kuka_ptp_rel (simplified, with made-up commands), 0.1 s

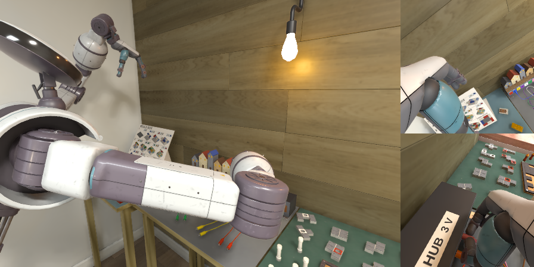R joints 97 55 -84 94 -133 88 -42, 807 -415 32, 31 16 -94, 3 -99 -15, 0, tips 23 46 133, 27 71 136, 9 56 79. L joints 139 54 -55 111 92 -115 55, 542 251 647, 0 0 -100, -100 0 0, 119, tips 21 14 152, 30 -130 154, 6 -130 154. Torso joints 463. Base. Camera -18 -770 570, 71 67 -22, 69 -73 -2

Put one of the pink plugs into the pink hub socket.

R: PTP_REL {A1 -0.06, A2 0.13, A3 -0.01, A4 0.31, A5 -0.03, A6 0.08, A7 0.17}
